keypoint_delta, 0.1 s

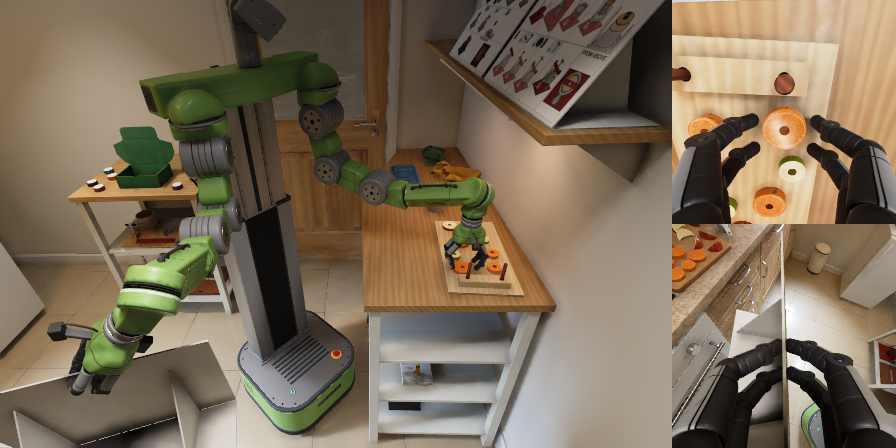R -459 539 370, -69 73 -5, -28 -20 94, 0, tips 18 -6 145, 18 7 145, -18 8 146, -18 -5 146. L 371 759 895, 0 100 0, -100 0 10, 56, tips 18 36 147, 18 -36 147, -18 -36 147, -18 36 147. Base. Camera 1662, -3 55 83, 100 5 0

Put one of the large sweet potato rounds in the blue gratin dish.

R500499500501500501501500501t500512494i500476484m500476486r500517492 L500513500505501500496501501i500500500m500500500r500500500 B500500500
